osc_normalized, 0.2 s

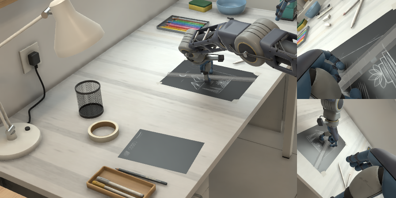R 548 -286 242, 0 0 -100, 100 0 0, 81, tips 13 -10 103, 18 89 104, 3 90 105, -11 90 102. L 809 -226 0, -14 -4 -99, -30 96 0, 27, tips 14 -13 91, 13 -69 91, 5 -37 59, -9 -35 51. Camera 126 1160 876, 48 -70 -52, -84 -53 -7

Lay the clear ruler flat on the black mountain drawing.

[0.000, 0.000, 0.000, 0.000, 0.000, 0.000, -1.00, 0.000, 0.000, 0.000, 0.000, 0.000, 0.000, 0.000, 0.000, 0.000, 0.000, 0.000, 0.000, -0.004, 0.008, 0.065, 0.000, 0.000, 0.000, 0.36, 0.000, 0.000, 0.000, 0.009, 0.026, 0.008, 0.000, 0.000, 0.011, 0.000, 0.002, 0.010]
